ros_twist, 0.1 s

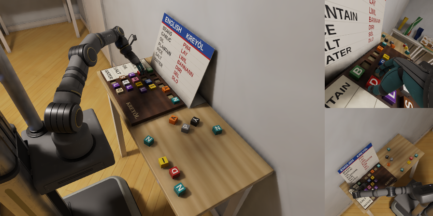R 480 327 50, 33 0 -95, 0 -100 0, 38, tips 12 14 105, 18 64 106, 3 66 106. Base. Camera 102 -632 755, 34 64 -69, 88 -47 0

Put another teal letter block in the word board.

twist: {linear: {x: -0.053, y: -0.152, z: 0.053}, angular: {x: 0.17, y: 0.13, z: -0.38}}
gripper: {position: 0.037}
thumb: {thumb_x: 0.000, thumb_y: 0.000, thumb_z: 0.000}
index: {index_x: 0.000, index_y: 0.000, index_z: 0.000}
middle: {middle_x: 0.000, middle_y: 0.000, middle_z: 0.000}
cmd_vel: {linear: {x: 0.000, y: 0.000}, angular: {z: 0.00}}
